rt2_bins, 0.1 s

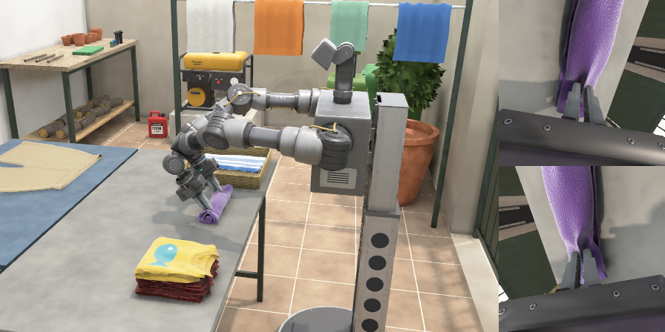R 511 -101 44, -57 5 -82, 82 4 -57, 7. L 512 63 43, -58 -6 -81, -81 4 58, 8. Base. Camera 62 1799 923, 16 -92 -37, -98 -17 1

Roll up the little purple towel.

0 128 128 127 129 129 128 240 128 128 128 128 128 128 240 128 128 128
